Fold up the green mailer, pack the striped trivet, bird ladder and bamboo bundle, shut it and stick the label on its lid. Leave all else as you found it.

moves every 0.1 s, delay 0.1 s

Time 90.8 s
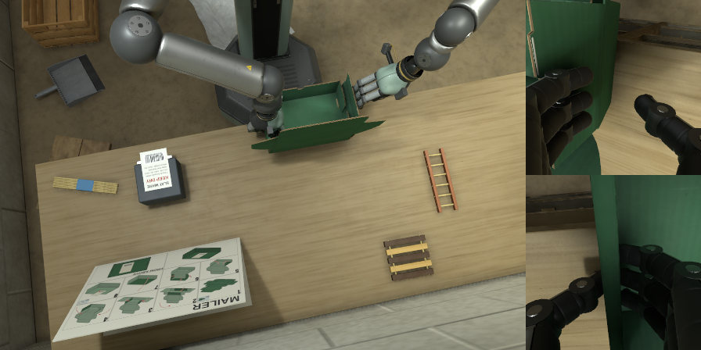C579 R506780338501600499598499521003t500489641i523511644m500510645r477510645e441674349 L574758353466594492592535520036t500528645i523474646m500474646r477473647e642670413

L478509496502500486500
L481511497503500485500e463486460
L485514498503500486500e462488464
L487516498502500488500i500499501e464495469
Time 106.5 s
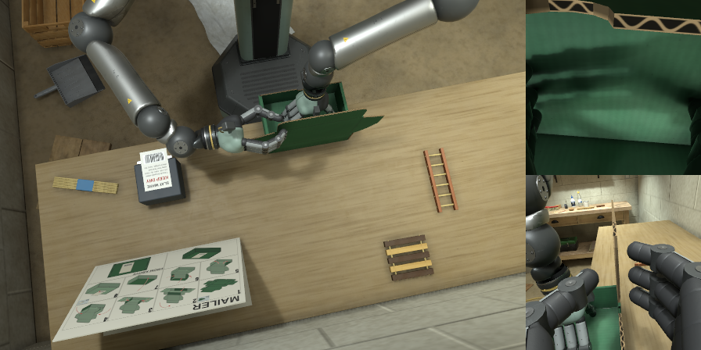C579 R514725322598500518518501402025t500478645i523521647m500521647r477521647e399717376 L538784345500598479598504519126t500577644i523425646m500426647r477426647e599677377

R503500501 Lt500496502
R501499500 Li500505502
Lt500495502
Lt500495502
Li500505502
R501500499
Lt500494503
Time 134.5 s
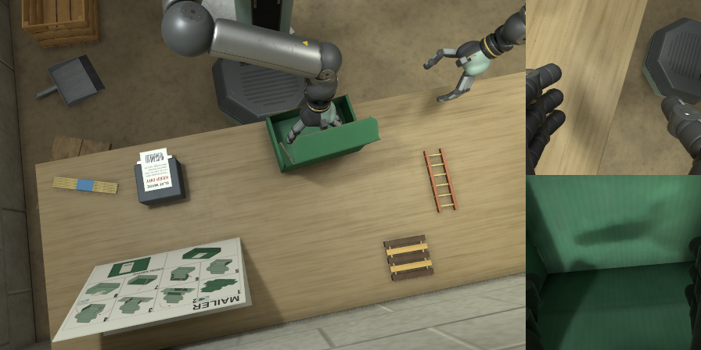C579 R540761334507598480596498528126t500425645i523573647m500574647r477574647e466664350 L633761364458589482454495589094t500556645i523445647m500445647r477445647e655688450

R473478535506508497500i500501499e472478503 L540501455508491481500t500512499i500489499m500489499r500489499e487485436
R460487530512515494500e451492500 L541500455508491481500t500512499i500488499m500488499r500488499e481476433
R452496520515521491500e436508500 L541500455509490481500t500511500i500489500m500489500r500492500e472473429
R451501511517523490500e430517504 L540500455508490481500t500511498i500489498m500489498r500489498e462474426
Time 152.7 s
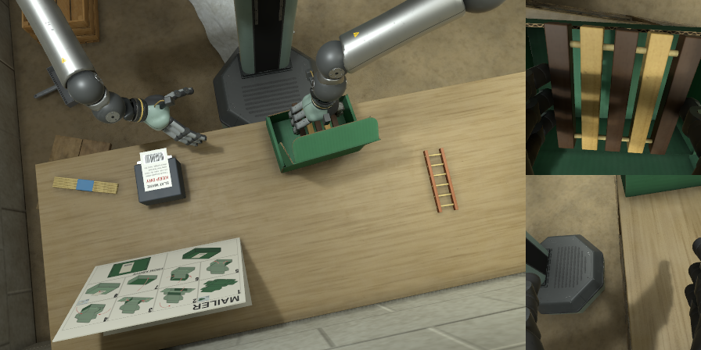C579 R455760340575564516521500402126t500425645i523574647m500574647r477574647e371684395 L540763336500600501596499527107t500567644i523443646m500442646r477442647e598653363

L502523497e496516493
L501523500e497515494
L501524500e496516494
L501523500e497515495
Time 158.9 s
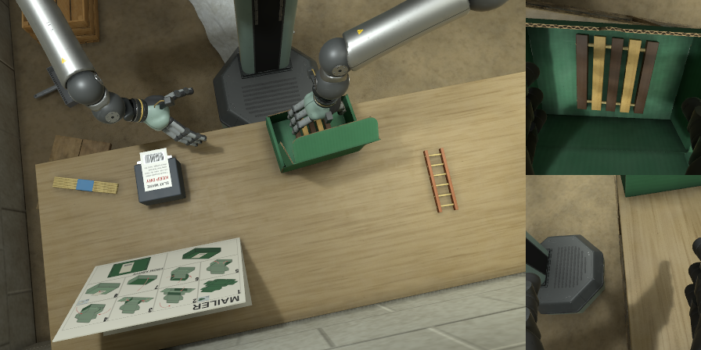C579 R454760340575564516521500402126t500425645i523574647m500574647r477574647e371685395 L542756345500600500596500528114t500567645i523436647m500435647r477435647e603649367

L538488525t500491500i500510500m500510500r500511500e535489522
L553497512t500492500i500505500m500504500r500504500e541495526
L560502506t500494500i500505500m500504500r500504500e544502529
L560503504t500498500i500501500m500499500r500500499e543505531
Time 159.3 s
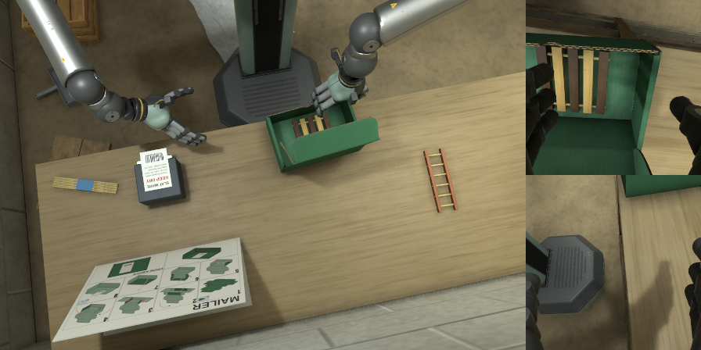C579 R455760340575564516521500402126t500425645i523574647m500574647r477574647e371685395 L562754350499600500596501528099t500559646i523443647m500442647r477442647e621646379

L559503500t500501500i500504500m500503500r500504500
L558503496t500503499i500501500m500501500r500501500e538517530
L557503489500501500500t500499499i500502500m500504500r500502500e533520527
L555505482500502500500t500498500m500501500r500502500e521513519
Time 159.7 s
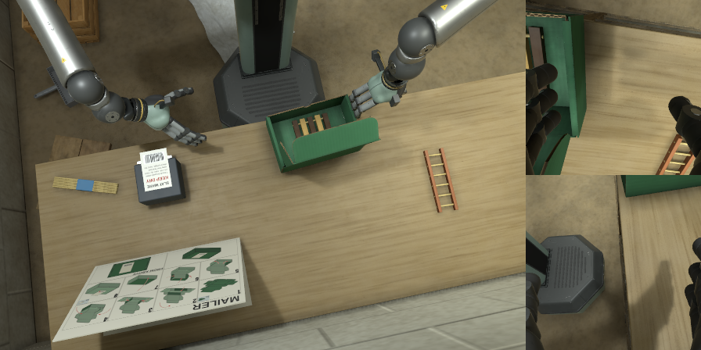C579 R455759340575564516521500402126t500425645i523574647m500574647r477574647e371685395 L587756348499600500596501527098t500560645i523445647m500444647r477444647e637652393

L552505473500502499500t500490501i500506501m500504501r500506501e513512510
L547505467499502499500t500497500i500501500m500501500r500501500e507516501
L543505467499503500500t500495500i500502500m500502500r500502500
L541505468t500502499i500497499m500500499r500498499
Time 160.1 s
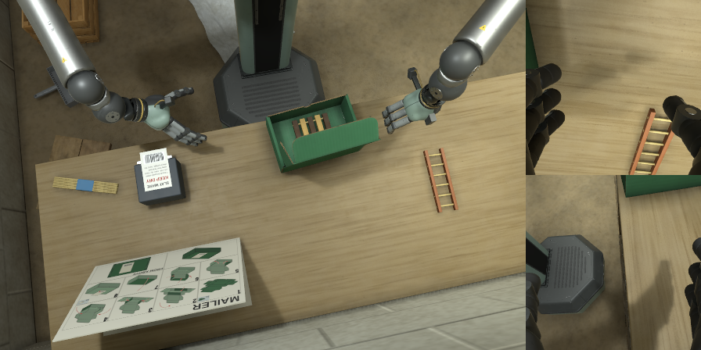C579 R455760340575564516521500402126t500425645i523574647m500574647r477574647e371685395 L608758335498600500597501524090t500554645i523448647m500446647r477447647e641658396

L540505469500502500500i500498500r500498500
L537504470500503500500i500498500
L536504471e492513484
L534504472499502499500e490512483
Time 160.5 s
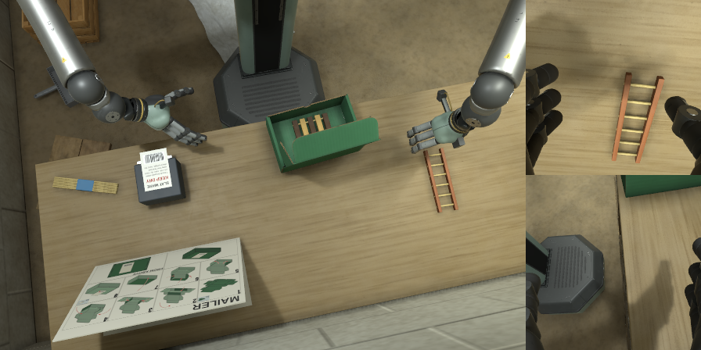C579 R455759340575564516521500402126t500425645i523574647m500574647r477574647e371685395 L625760322498600501598502520092t500556645i523446647m500446646r477445647e639662390

L529504477
L521501483499501500500
L512500492499501500500
hold
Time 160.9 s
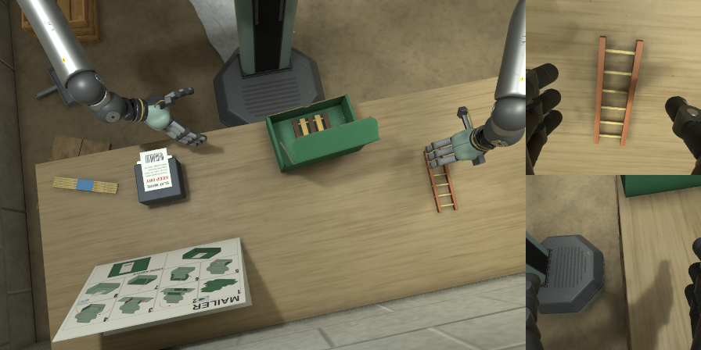C579 R455760340575564516521500402126t500425645i523574647m500574647r477574647e371685395 L635762314498600500598502518092t500556645i523446647m500446646r477445647e635664385

hold
hold
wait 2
L500500501
L499500501
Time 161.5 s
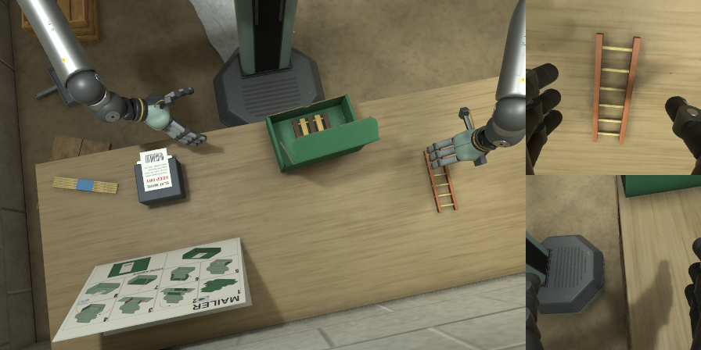C579 R455759340575564516521500402126t500425645i523574647m500574647r477574647e371685395 L635762314498600500598502518092t500556645i523446647m500446646r477445647e635664385

hold
hold
hold
L502504496
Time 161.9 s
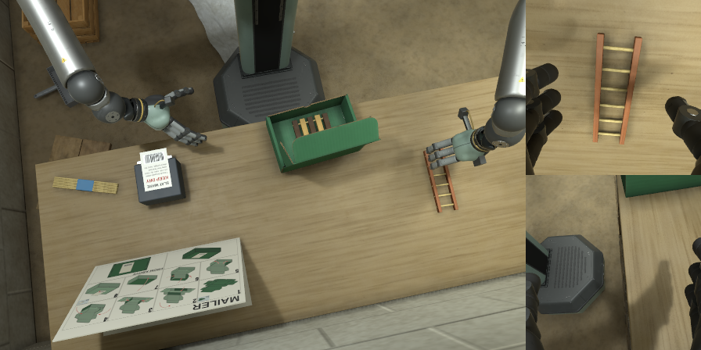C579 R455759340575564516521500402126t500425645i523574647m500574647r477574647e371685395 L634762314498600500598502518092t500556645i523446647m500446646r477445647e635664385

L503509489
L503515484e486519481
L504519480
L504521481
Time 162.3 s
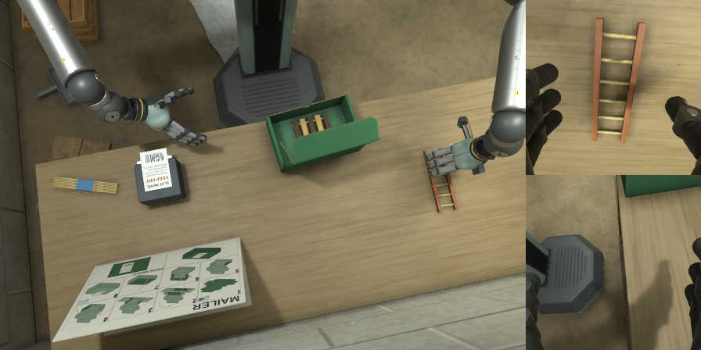C579 R455759340575564516521500402126t500425645i523574647m500574647r477574647e371685395 L636769306498600500598502518092t500556645i523446647m500446646r477445647e630671377

L503520483
L503519490
L501519495e488521490
L501515500e494517495
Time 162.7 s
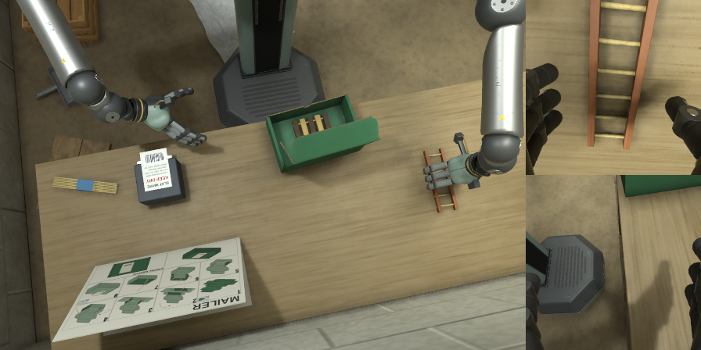C579 R455759340575564516521500402126t500425645i523574647m500574647r477574647e371685395 L637777302498600500598502518092t500556645i523446647m500446646r477445647e623679371

L501511501e495513496
L501505501
hold
hold
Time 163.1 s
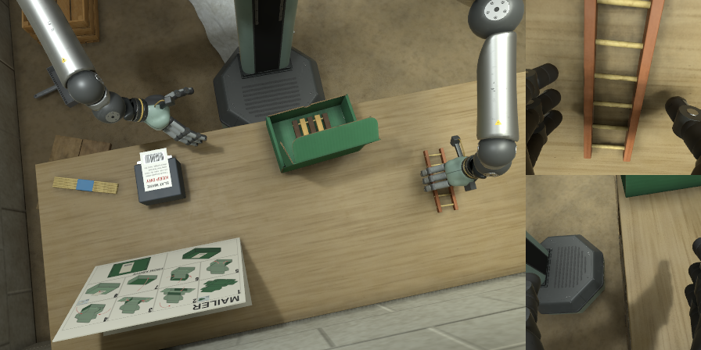C579 R455759340575564516521500402126t500425645i523574647m500574647r477574647e371685395 L637780302498600500598501518092t500556645i523446647m500446646r477445647e623682371

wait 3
L500499502
hold
hold
L500501502
L500503502
L500504502
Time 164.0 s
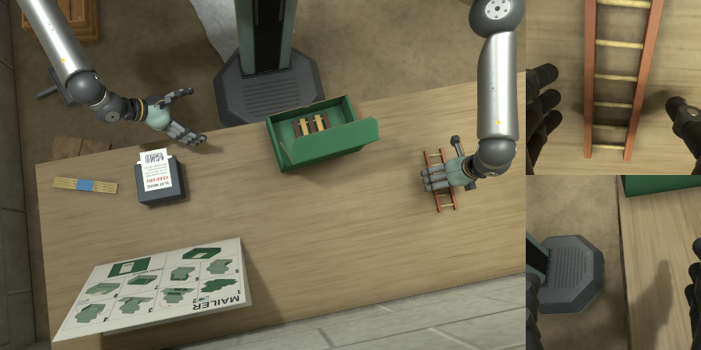C579 R455759340575564516521500402126t500425645i523574647m500574647r477574647e371685395 L637781302499600500598501518092t500556645i523446647m500446646r477445647e623682371

L500505502
L500505501
L500505501
L500505502
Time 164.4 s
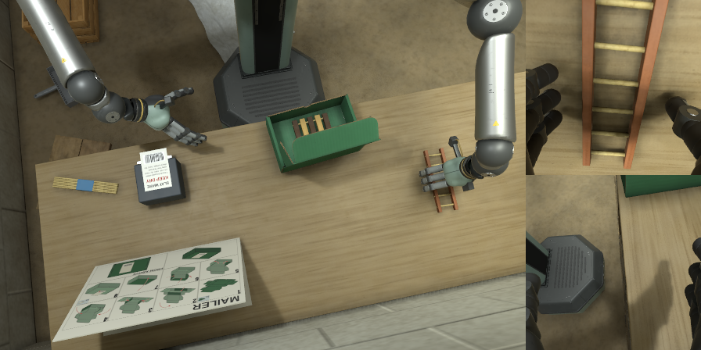C579 R455759340575564516521500402126t500425645i523574647m500574647r477574647e371685395 L637783302498600500598502518092t500556645i523446647m500446646r477445647e622684370

L501505502
L501505502
L500499502
hold
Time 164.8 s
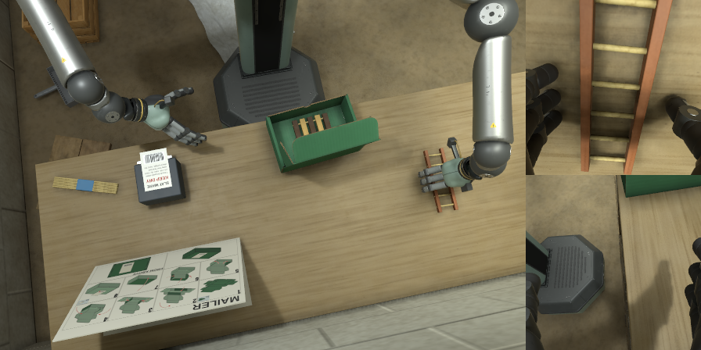C579 R455759340575564516521500402126t500425645i523574647m500574647r477574647e371685395 L637784302499600500598501518092t500556645i523446647m500446646r477445647e622684370

hold
hold
hold
hold
Lt500497500i500501500m500502500r500501500
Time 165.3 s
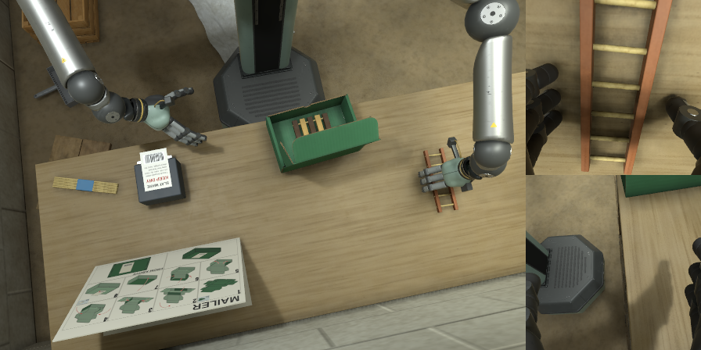C579 R455759340575564516521500402126t500425645i523574647m500574647r477574647e371685395 L637784302499600500598501518092t500556645i523446647m500446646r477445647e622684370

Lt500494500i500504500m500505500r500504500
Lt500491500i500508500m500508500r500508500
Lt500489500i500510500m500510500r500510500
Li500511500m500511500r500511500
Lt500493500i500511500m500512500r500511500
